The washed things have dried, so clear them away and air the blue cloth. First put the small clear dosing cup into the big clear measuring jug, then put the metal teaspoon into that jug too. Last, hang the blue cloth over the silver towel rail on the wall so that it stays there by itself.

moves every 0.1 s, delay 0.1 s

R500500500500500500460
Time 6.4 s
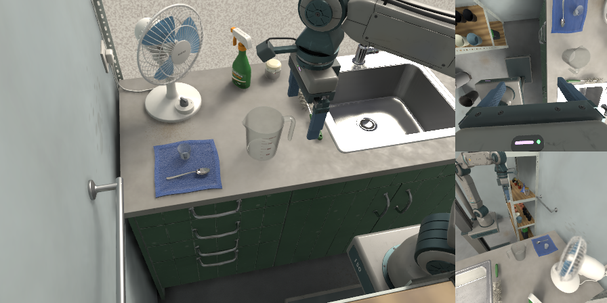C550 R539625381501600500481501598110e614581338

R496504503500500500460
R491511508500501501460
R482522516500502502488
R475532523500503502500
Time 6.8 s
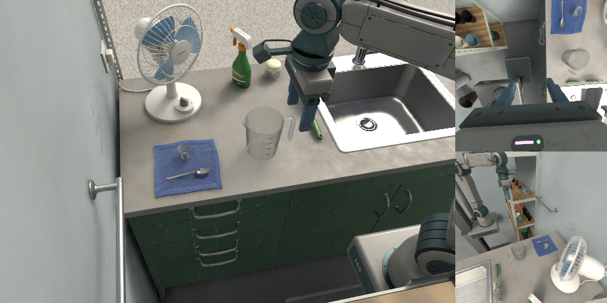C550 R536628383500600500482500598062e612581339

R470538527500504503500
R468541529500504503500
R469541529500504503500
R468540529500504503500
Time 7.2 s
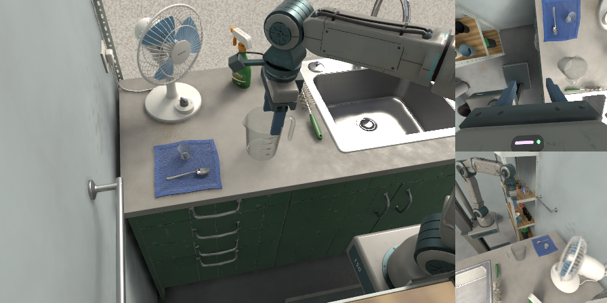C550 R525643394497600499487500599062e602583345

R468540529500504503500
R468540529500504504500
R468540529501504504500
R468540529501504504500
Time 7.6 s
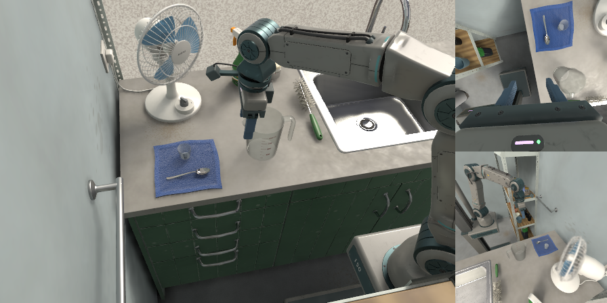C550 R512660405493600499492500600062e589587354

R468540529500503503500
R468540529500503503500
R468540529500504503500
R468540528501504504500
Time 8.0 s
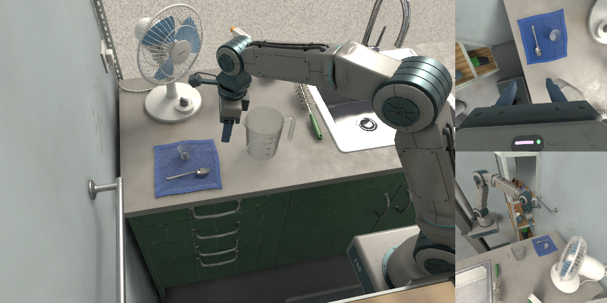C550 R499676417489599500497500600062e575595364

R468540528500504504500
R468540529500504504500
R468540529500504503500
R468540528501504503500
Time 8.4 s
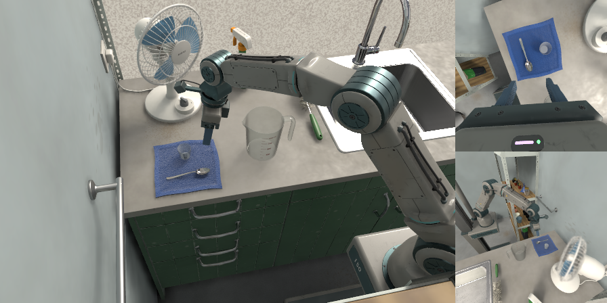C550 R487692429485599500503500600062e563608374

R468539528501504503500
R469538528500503504500
R473533524500503504500
R480525518
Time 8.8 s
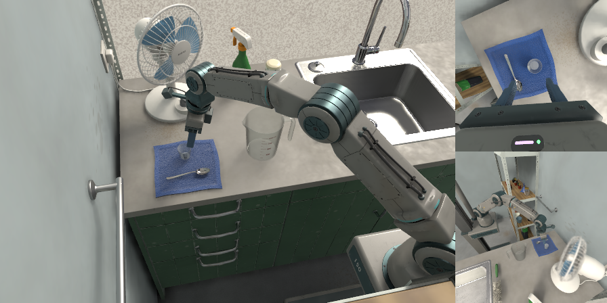C550 R476706438482598501507500600062e552626384

R488513510
R495505504500501501500
hold
hold
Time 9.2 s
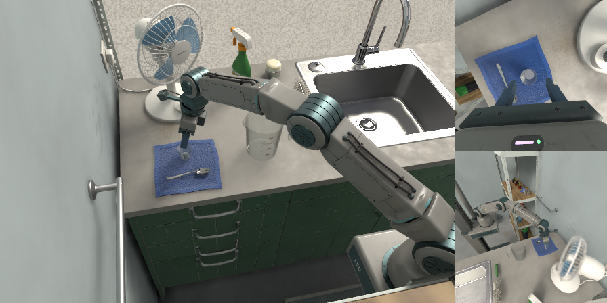C550 R470714444479598502510501600062e548636388

hold
R500501500
R499508499
R498516497
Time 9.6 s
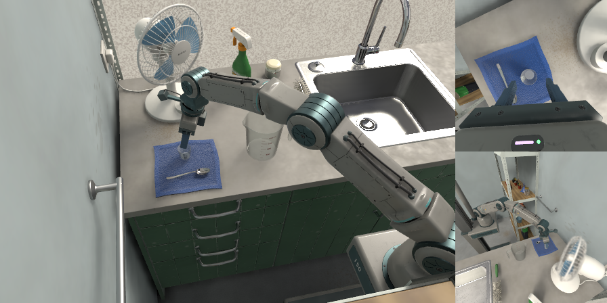C550 R470714444479598502510500599062e549636388

R497522496
R497523497
R497521498
R496517499
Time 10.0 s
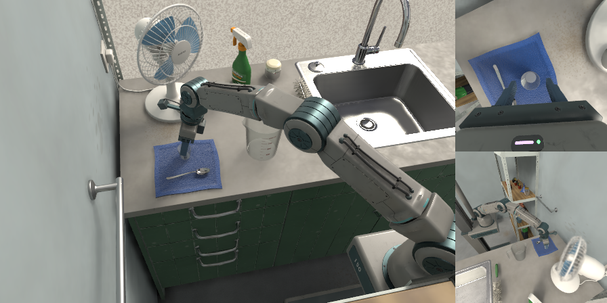C550 R469721442479598502510500599062e547639388

R498510500
hold
hold
R500499500501500500479
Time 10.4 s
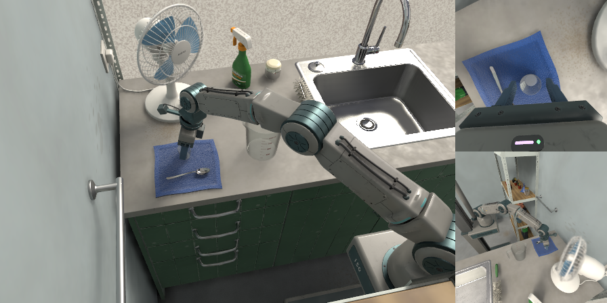C550 R468726442479598502510500600062e546642389

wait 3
R500500500
hold
hold
R500489500
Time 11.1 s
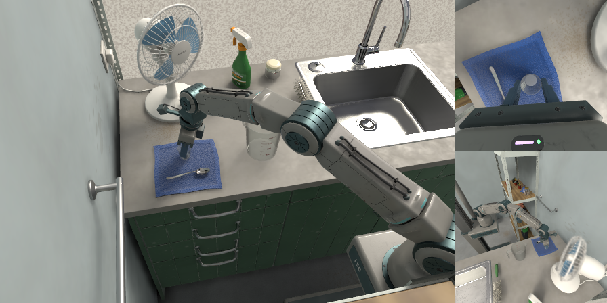C550 R468726442479598502510500600043e546641388

R501477500499500499500
R502460500
R506451500500499498500
R513444501500499497500
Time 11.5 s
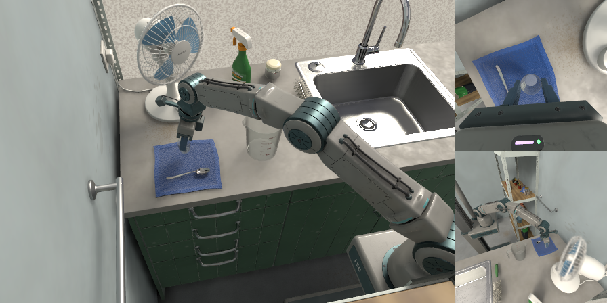C550 R468715442480598502510500600043e547639388

R522446501
R534454503500500497500
R544462505500500497500
R551473506499499496500
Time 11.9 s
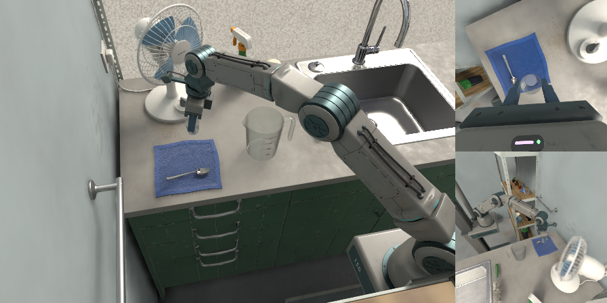C550 R479695443484599502509500600043e553627385

R555480506499499497500
R558487506500499497500
R559488505500500497500
R559492506500500497500
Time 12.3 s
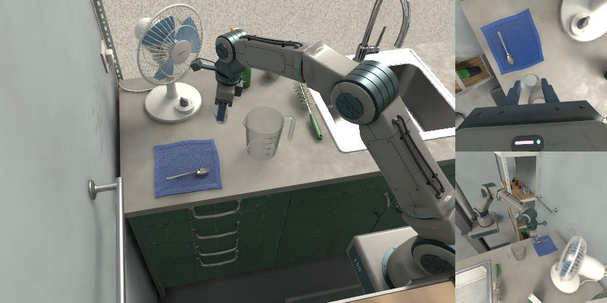C550 R501687446487599501508500600043e566611382

R558494507499500497500
R559497506499499497500
R556499506500499497500
R545501504
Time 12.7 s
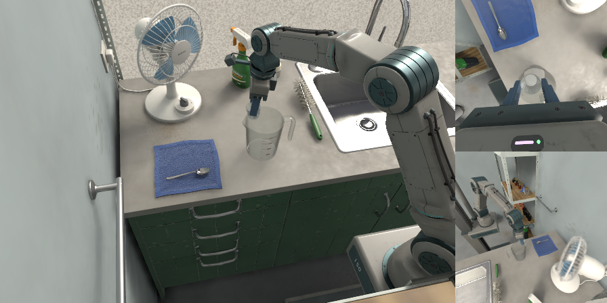C550 R525685448491600500507500600043e578601380

R531502503500500498500
R515501502
R505500501
hold
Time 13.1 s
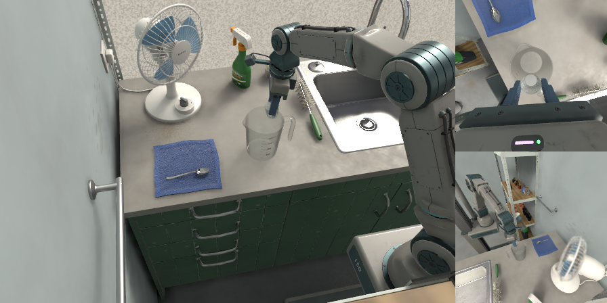C550 R536685449493600501507500600043e584598378

hold
R500500500
R500502501
R499509501
R499518502
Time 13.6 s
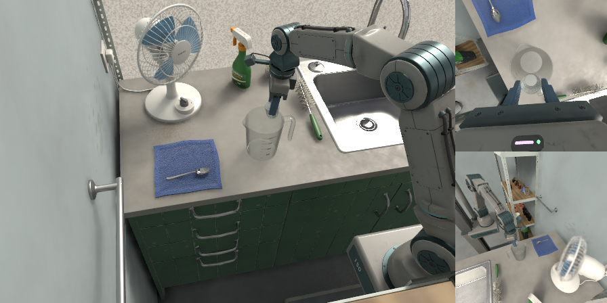C550 R536685449493600501507500600043e584598378

R499532502
R499543501
R499549500
R500549500
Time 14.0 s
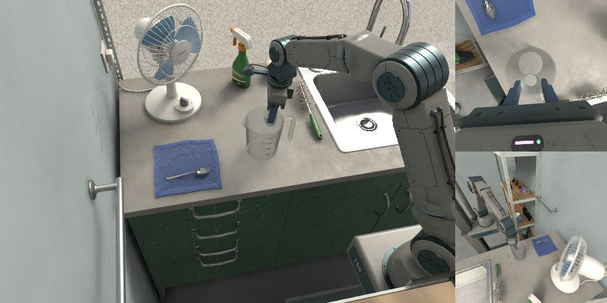C550 R535695450493600501507500600043e581601381

R500541500
R500532500
R500523500
R500518500500500500507
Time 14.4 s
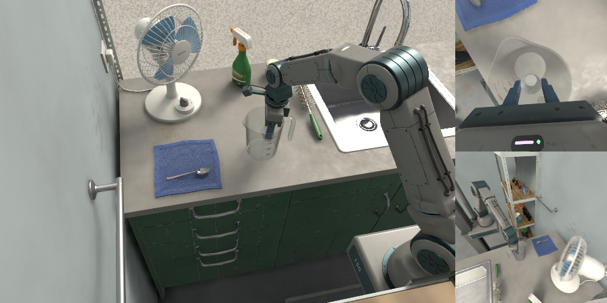C550 R535714450493600500507500600043e578606387

R500510500
hold
hold
hold
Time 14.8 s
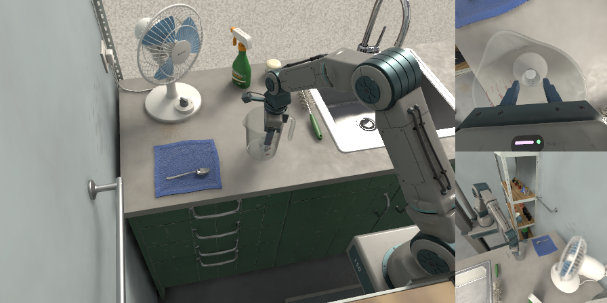C550 R535719450493600500507500600050e576608388

hold
R500489500
R500476500
R500459500
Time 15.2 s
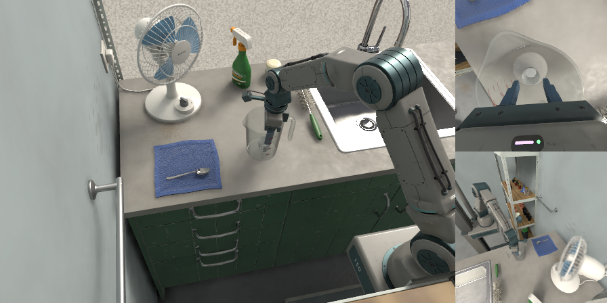C550 R535716450493600500507500600050e577608388

R498449499500500501476
R489446495500499503500
R477454489499497506500
R460475482499495510500
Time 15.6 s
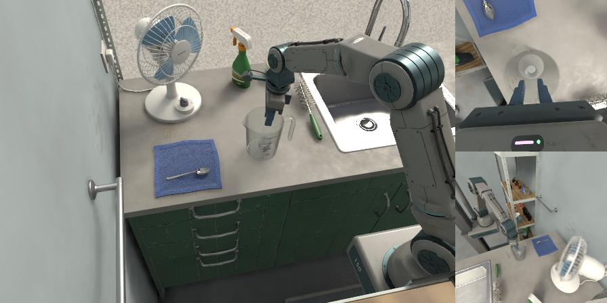C550 R533697449490600501506500600026e581601382

R449495478499494513500
R442507475499494514500
R442510474499494515500
R443512474499494515500
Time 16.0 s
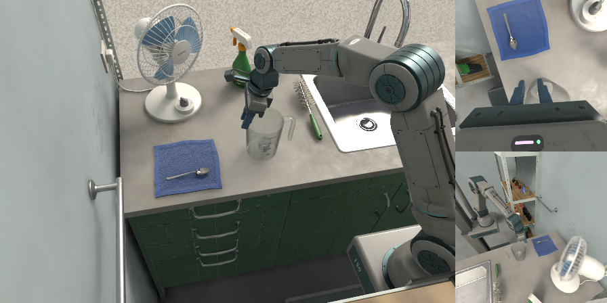C550 R512694440473596498498502600026e580600380

R445514475499494516500
R446520477499494516500
R450526478499494516500
R455533480499493516500
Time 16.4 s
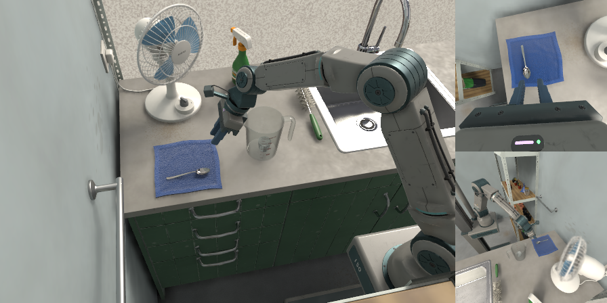C550 R490701430454589493489502599026e576605383

R460536483499494516500
R471533488499495512500
R482525493499497509500
R492513496
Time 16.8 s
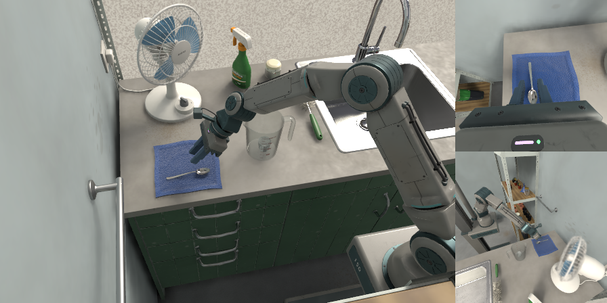C550 R475714424439578488481501598026e574615394

R498505499
hold
hold
R499507500
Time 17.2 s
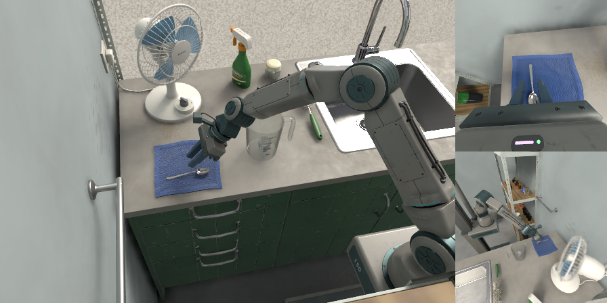C550 R474716423437577487480500598026e574619398

R498515500
R496523500
R495525500
R496522500
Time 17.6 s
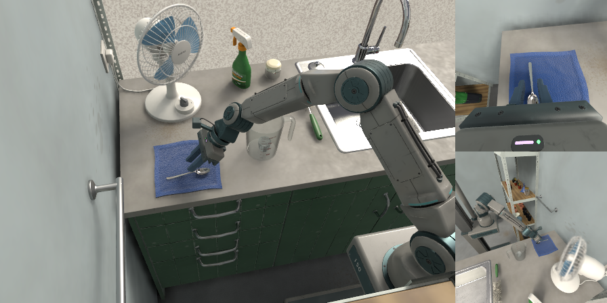C550 R473723423437577487480500598026e573622400

R497518499
R498514500
R499512499
R500507500
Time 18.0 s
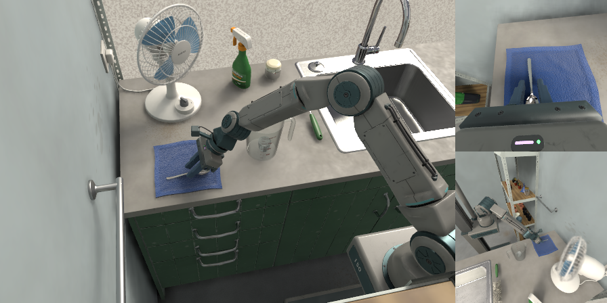C550 R472730423437577487480500598026e571628403

hold
hold
R500500500500500500474
hold
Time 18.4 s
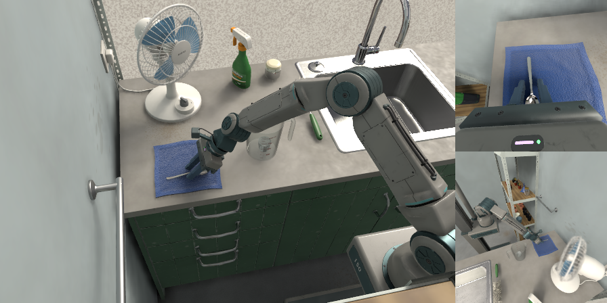C550 R472731423437576487480500598025e571629404

hold
hold
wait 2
R501490501501500498500
R503479501501500495500
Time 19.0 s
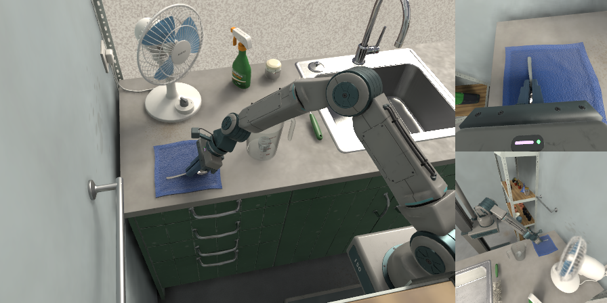C550 R472731423437577487480500598004e571629404

R506462501502500491500
R509453503503500488500
R514447506503500486500
R521448508503500485500
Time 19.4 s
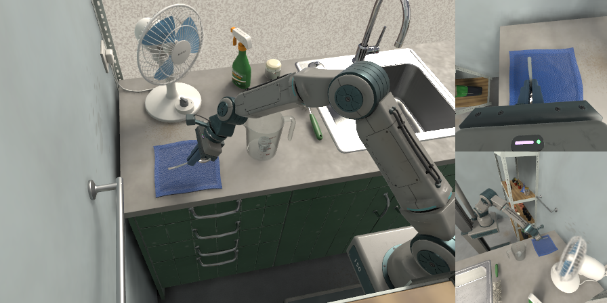C550 R475716424447584490480500598004e567618393

R528451512503501484500
R534455515503501483500
R540461519503500483500
R544466521503500483500
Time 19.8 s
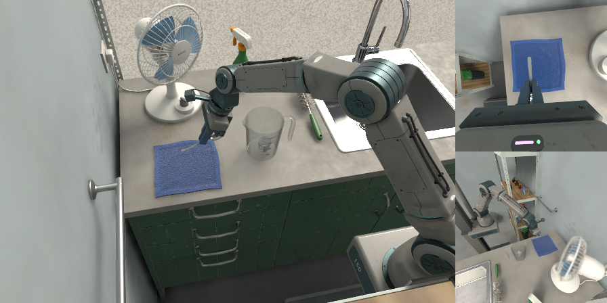C550 R486697429467594494481500598004e568609381

R548470522503500483500
R550473523503500483500
R552477524503500483500
R553481525503500483500
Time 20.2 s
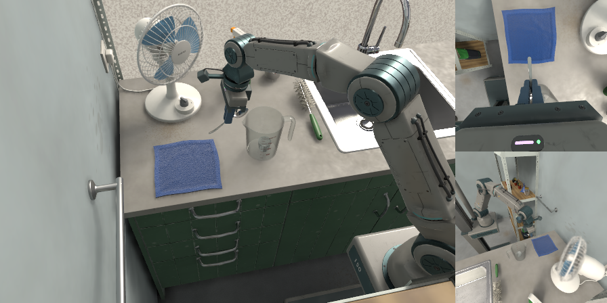C550 R505685438489599498481500598004e571605378

R553486525503500483500
R552491524503500484500
R542496520503500487500
R529498514502500491500
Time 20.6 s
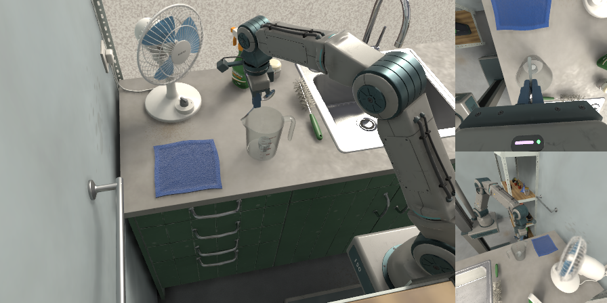C550 R524680446508600501481500598004e573603378

R515500506501500495500
R505500502
hold
hold
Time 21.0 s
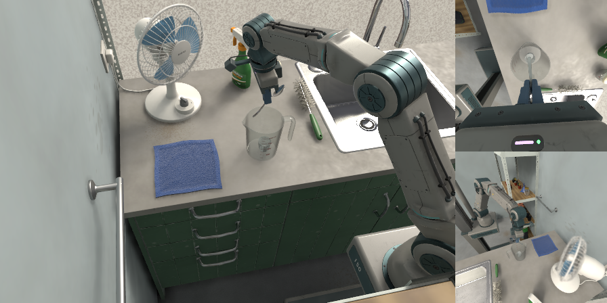C550 R532679450517599503481500598004e574603379

hold
R499509500501500497500
R497521499501500494500
R494536499501500491500
R493546499502500491500
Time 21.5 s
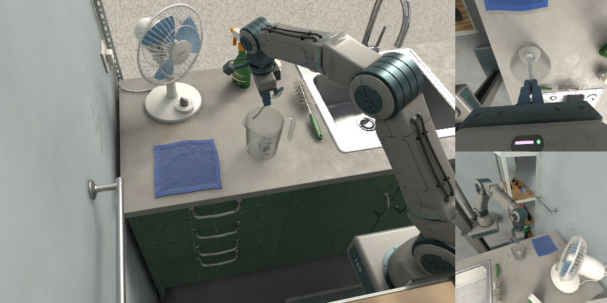C550 R531683450520598504481500598004e571605379

R496553499502500493500
R498552499501500496500
R500544500
R500534500
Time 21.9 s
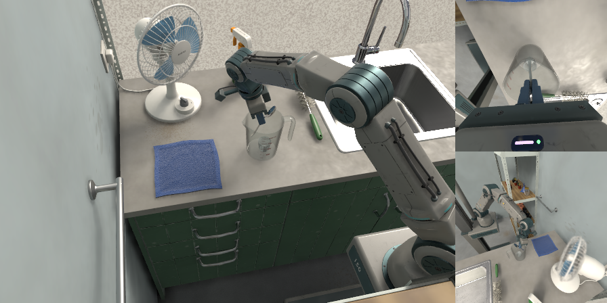C550 R529703450530595506481500598004e563614382

R500526500
R500519500500500500516
R500511500
hold
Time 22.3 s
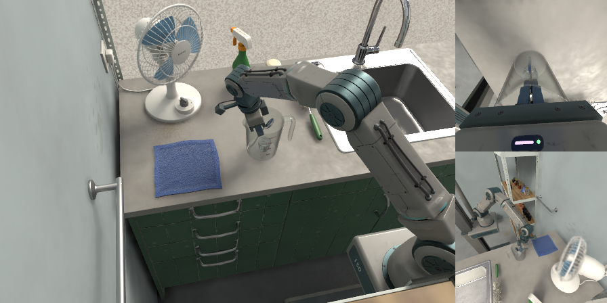C550 R529715450531595506481500598019e560618385

hold
hold
hold
R500489500
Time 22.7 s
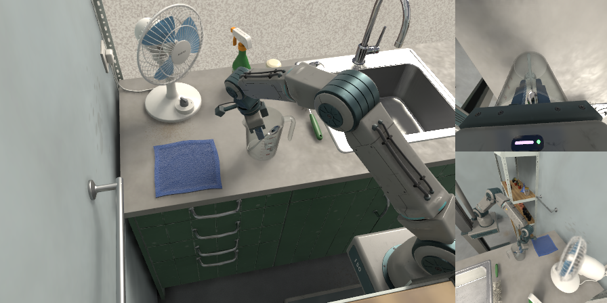C550 R529715450531595506481500598020e560619385

R500476500
R500459500
R498450498500500501530
R485452490500500503500
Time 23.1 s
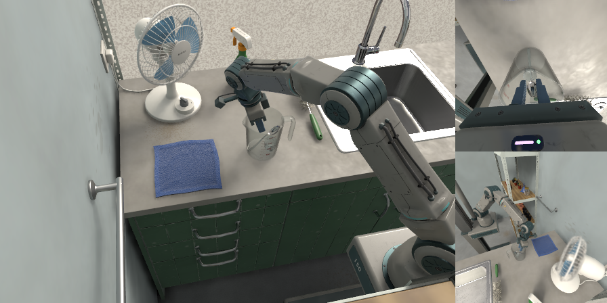C550 R529704450530595506481500598020e562615383

R470464481499500504500
R457485473499500505500
R450502471499501506500
R449511469498501507500
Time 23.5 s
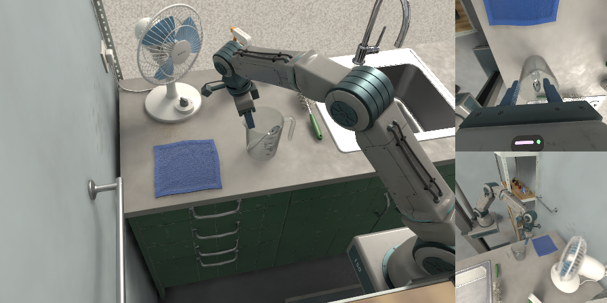C550 R517693442524597505481500598050e562611379

R448512469498501507500
R448513468499501507500
R449516469499501508500
R451522470498501508500
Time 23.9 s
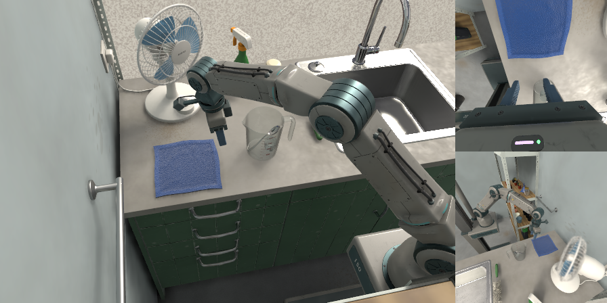C550 R496698429515599503483500599050e555616376

R455529473498501508500
R459536476499500508500
R464538478499500508500
R474533484499501506500
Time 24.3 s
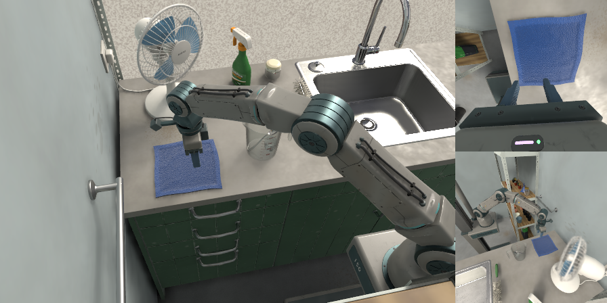C550 R478710419505600501484500599050e547624374

R483525490499501504500
R492514496
hold
hold
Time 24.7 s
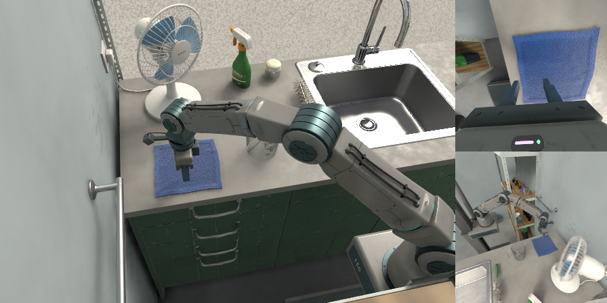C550 R472719415500600500485500599050e543630373

hold
hold
R500507500
R500516501
R500525502
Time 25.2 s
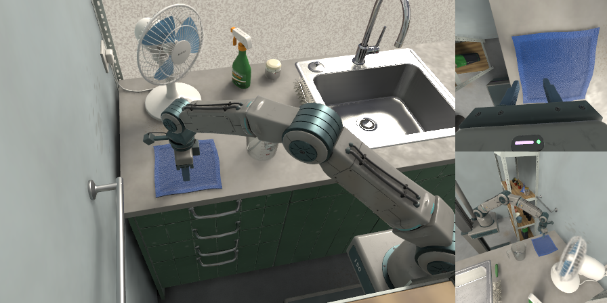C550 R472719415500600500485500599050e543630374

R500527503
R500524502
R500518501
R500514500
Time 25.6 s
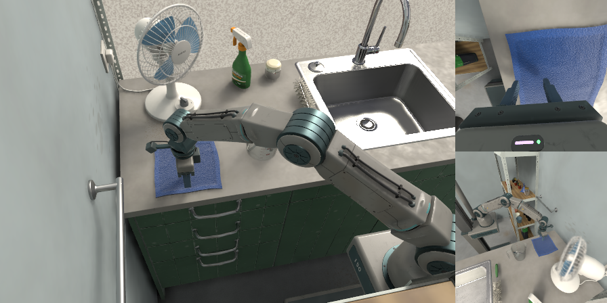C550 R472728416500600500485500599050e541635375

R500511500
R500507500
hold
hold
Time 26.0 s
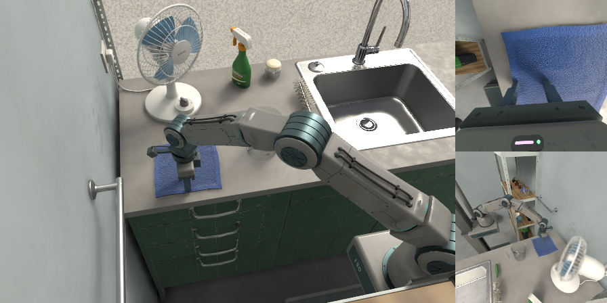C550 R472734416500600500485500599050e540637376

R500502500500500500495
hold
R500501500500500500495
hold
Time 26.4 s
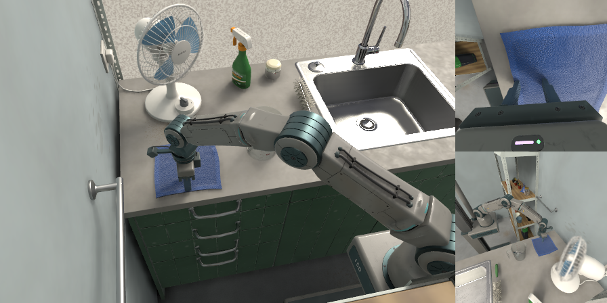C550 R472734416500600500485500599045e540637376

R500502500500500500495
hold
R500501499500500500495
hold
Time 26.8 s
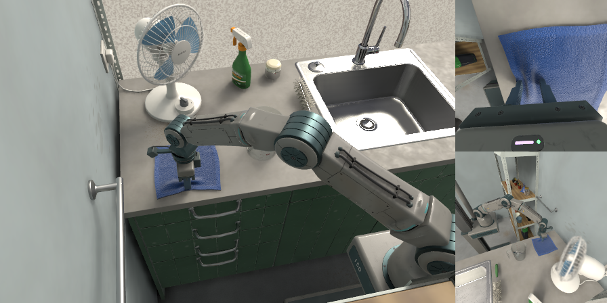C550 R472734416500600500485500599035e540637376

R500502500500500500495
hold
R500501500500500500495
hold
